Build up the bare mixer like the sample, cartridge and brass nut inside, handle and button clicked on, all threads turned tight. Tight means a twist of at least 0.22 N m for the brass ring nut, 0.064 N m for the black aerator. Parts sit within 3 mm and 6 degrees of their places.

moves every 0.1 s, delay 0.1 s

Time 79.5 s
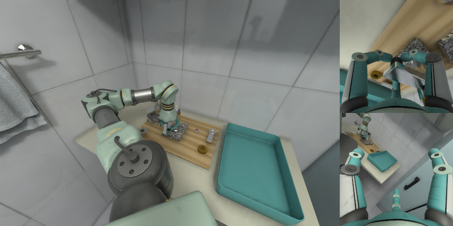C535 R595543177503507600600493497142t500418647i571541647m429541647e571605108 L502620372500600500420500560021t500519632i516491631m484490631e438566348 E572535

L501500499500495500500t500498498i497502498m503502498
Lt500499499m502502499
Li498501499m502501499
Li499501499m501501499
L501499500500502500500t500499500i499500500m501500500
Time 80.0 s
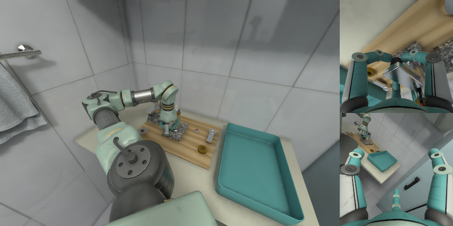C535 R595544177503507600600493497142t500418647i571541647m429541647e571606108 L502620372500600500417500556021t500519632i515491631m484490631e438566348 E572535

L501499499500507500500t500501500i501500500m499500500
L502499499500524500500t500502500i501499500m499499500
L502500499500543500500e498491499
L502500500500557500500
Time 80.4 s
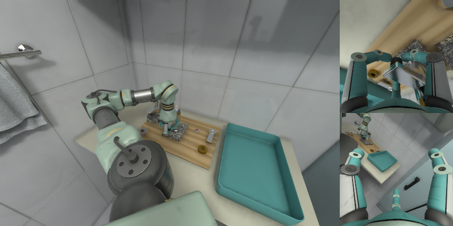C535 R595544177503507600600493497142t500418647i571541647m429541647e571606108 L502620372500600500428500570024t500520632i516490631m482489632e438565348 E572535

L501500499501558500500
L501499499501541500500i501500500m500501500
hold
hold
